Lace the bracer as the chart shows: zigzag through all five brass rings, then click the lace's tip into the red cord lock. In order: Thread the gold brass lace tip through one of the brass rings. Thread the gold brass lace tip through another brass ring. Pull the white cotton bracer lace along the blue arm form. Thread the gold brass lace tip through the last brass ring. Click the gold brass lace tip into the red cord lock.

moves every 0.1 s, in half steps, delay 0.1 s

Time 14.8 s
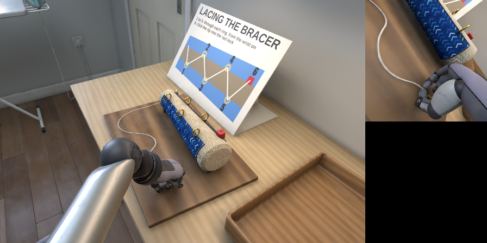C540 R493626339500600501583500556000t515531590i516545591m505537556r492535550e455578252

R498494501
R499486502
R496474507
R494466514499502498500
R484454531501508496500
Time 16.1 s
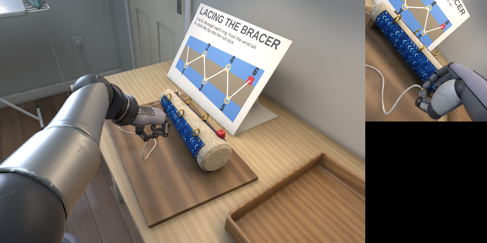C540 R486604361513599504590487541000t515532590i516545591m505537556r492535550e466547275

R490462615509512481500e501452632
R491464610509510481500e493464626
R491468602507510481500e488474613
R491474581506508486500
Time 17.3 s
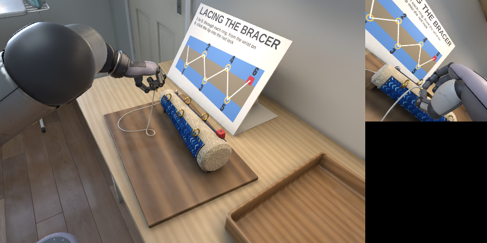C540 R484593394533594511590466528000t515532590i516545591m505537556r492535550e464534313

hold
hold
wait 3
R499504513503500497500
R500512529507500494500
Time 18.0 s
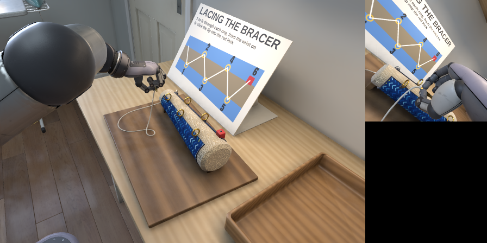C540 R484593394533594511590466528000t515532590i516545591m505537556r492535550e464534313

R501522549512500491500
R504530561515498488500
R510534559513498488500
R517536547510498491500
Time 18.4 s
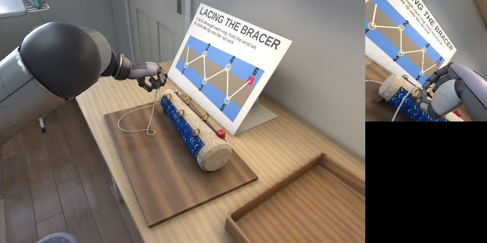C540 R485597403538591517587459525000t515532590i516545591m505537556r492535550e464536320

R519534530
R516528514503500497500
R509518504
hold
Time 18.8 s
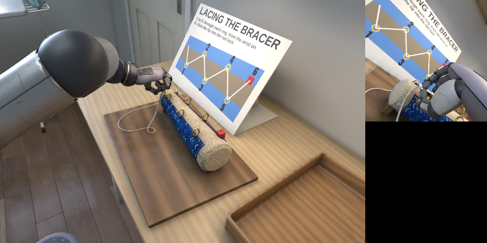C540 R488603408541589520586455524000t515532590i516545591m505537556r492535550e464541327

R500500500
hold
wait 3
R496496499
hold
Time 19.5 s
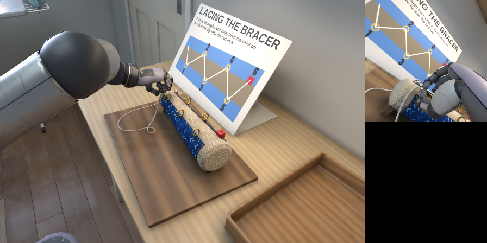C540 R489604408541589521586455524000t515532590i516545591m505537556r492535550e464541327

hold
R498498501
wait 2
R501502489t500501499
R507504479t500501500m500500501
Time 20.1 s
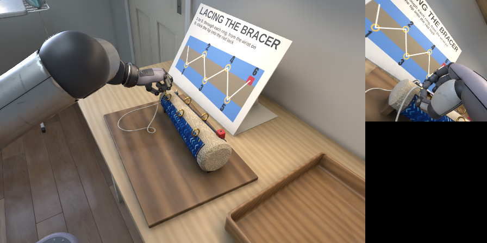C540 R489603408541589521586455524000t515532590i516545591m505537556r492535550e464541327

R510504475r500500501
R511504478t500501500
R509500487i500498499m500500501
R509498493r500500501
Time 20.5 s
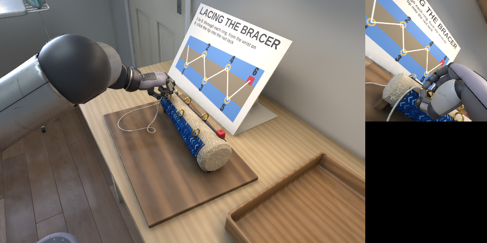C540 R491604404541589521586455524000t515531590i516545591m505537556r492535550e465541324

R506496498500502500500m500500502
R506496498502504501500
R504498499502506501500
R502498499502508501500r500500501
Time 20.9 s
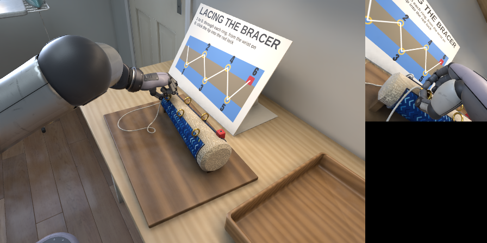C540 R492604403541589521587455522000t515531590i516545591m505537558r492535551e466541323

hold
Ri500499499
R500498500
hold
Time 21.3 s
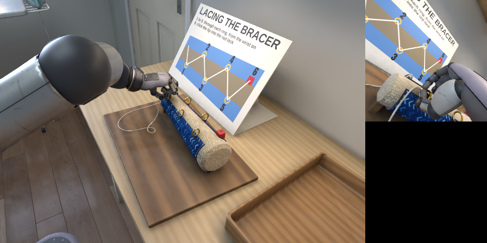C540 R493604403541589520587455519000t515531591i516545591m505537558r492535552e466541323

hold
R502496501t500501500
R504496501502500499500t500501500i500500501
R504496501t500499500i500502500
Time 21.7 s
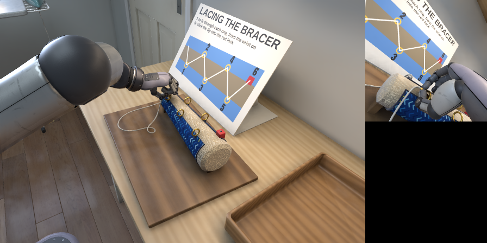C540 R493604404541589520587455519000t515530591i516545591m505537558r492535552e466541323

R504496499t500497500i500503500
hold
R500498500501502502500t499499499
R499500498507510504500
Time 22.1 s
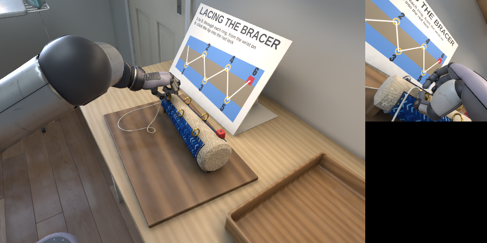C540 R494603404541589521587455519003t515527591i516547591m505537558r492535552e466541323

R499500496517520508500
R498500494522528511500e506518507
R498502494524530512500
R498502494524532510500
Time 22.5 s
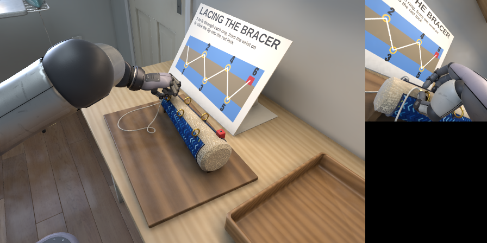C540 R494604403539589525591459503003t515527591i516548592m505537558r492535552e466543323

R496502495525532510500t499502499
R497500497525532510500
R497502497525530510500
R499502496525530508500
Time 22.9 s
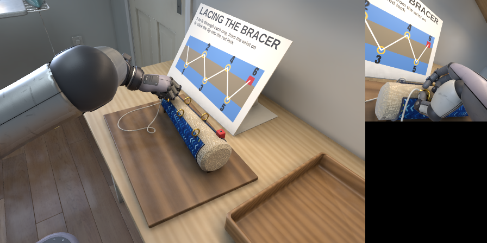C540 R494604402539587531592467479003t514527590i516548592m505537558r492535552e467545325

R496502495525532508500
R496502495524532506500
R496502495524532506500
R497502497524532506500t501501500
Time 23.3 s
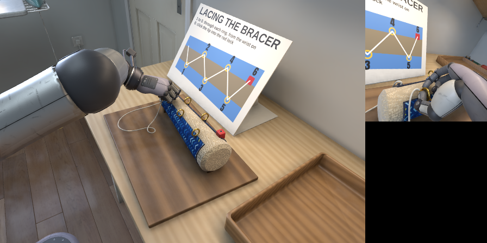C540 R493605402541583537587476457002t514528590i516548592m505537558r492535552e467547327

R497502497524530506500
R499500496516520504500
hold
R499498498502504499500t500502500
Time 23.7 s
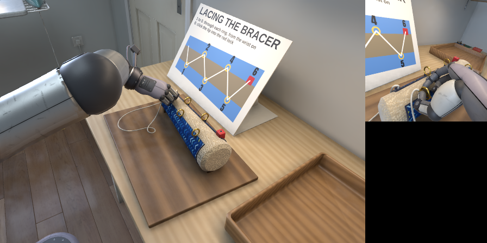C540 R493605401545580540579485441003t515527591i516548592m505537558r492535552e467549328

hold
hold
Ri500496500m500500504r500499503
Rt500501499
